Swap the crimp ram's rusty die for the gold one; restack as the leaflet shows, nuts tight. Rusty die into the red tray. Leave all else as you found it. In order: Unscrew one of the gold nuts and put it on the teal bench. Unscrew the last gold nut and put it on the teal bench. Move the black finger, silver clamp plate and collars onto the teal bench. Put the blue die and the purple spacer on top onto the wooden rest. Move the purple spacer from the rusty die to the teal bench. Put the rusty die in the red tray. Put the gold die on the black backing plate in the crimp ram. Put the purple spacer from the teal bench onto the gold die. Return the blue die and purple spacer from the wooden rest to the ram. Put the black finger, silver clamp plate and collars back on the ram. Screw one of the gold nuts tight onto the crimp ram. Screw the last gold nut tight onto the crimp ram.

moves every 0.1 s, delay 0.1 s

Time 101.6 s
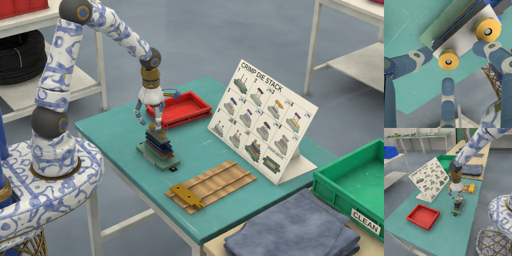C533 R468786696500600500443500418054t500470647i539522650m473515647e417669663

R500496500i487493497
hold
Ri494497499
R500500500
hold
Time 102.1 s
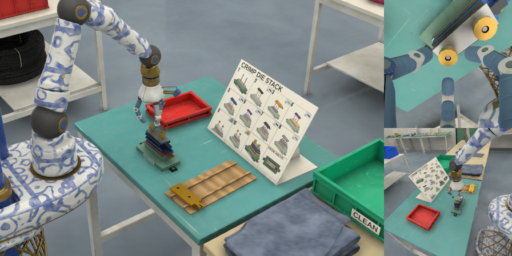C533 R468784696500600500443500418045t500470647i527516647m473515647e416668662

hold
R500500501
hold
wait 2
R500506499t500501500i498498499m502499499
R500512499t500510497i486492495m514492495
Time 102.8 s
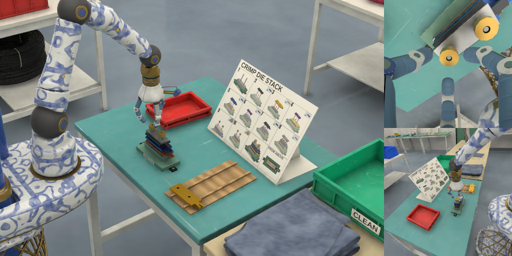C533 R468785696500600500443500418044t500470647i526515647m473515647e416668662

R500514499501500500500t500502500i497498500m502499500
R500512500t500509497i489494496m510494496
R500507500t500498501i505503502m496502502
Rt500498501
Ri506504502m495503502
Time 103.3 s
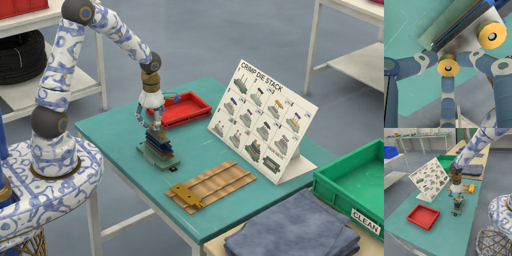C533 R468790696500600501443501418026t500478645i518510645m481510644e418670665

Ri503502501
Rt500502500i498499500m502499500
R500500500500499500500t500508500i492495500m508496500
R500500500500498500500t500501500i498498499m502499500
R500500500500498500500t500506498i492495497m508495497
